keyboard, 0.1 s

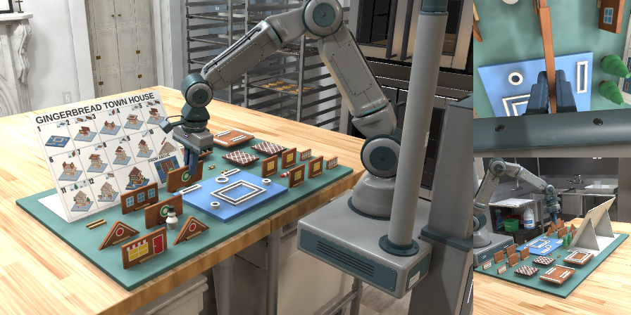R -124 505 1180, -11 99 10, -71 -16 69, 8. Base. Camera 1547, 0 37 93, 100 0 0

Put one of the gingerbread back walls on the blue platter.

> d25 f5 w8 k1 l1
